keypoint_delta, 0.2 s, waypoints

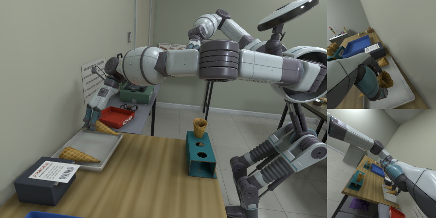R 159 178 1019, -13 92 -38, -28 -40 -87, 35, tips 72 128 92, 38 177 119, 6 190 126. L -270 396 736, -23 97 6, 9 -5 100, 46, tips 21 -25 153, 30 -92 155, 6 -89 154. Base. Camera 494, 3 39 92, 100 -7 0

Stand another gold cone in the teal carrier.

R500500499498498497501502505t500500500i500499501m500500500 L572487453470458555442474593t501495499i500505499m500500500 B500500500
